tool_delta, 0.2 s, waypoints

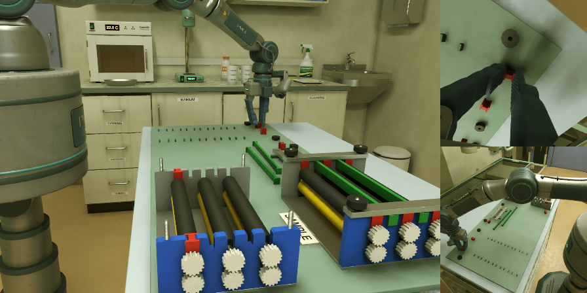R 149 267 1221, 0 100 0, 91 0 41, 16. Base. Camera 296, 0 28 96, 100 -1 0

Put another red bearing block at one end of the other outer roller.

R498499486500500500494 B500500500
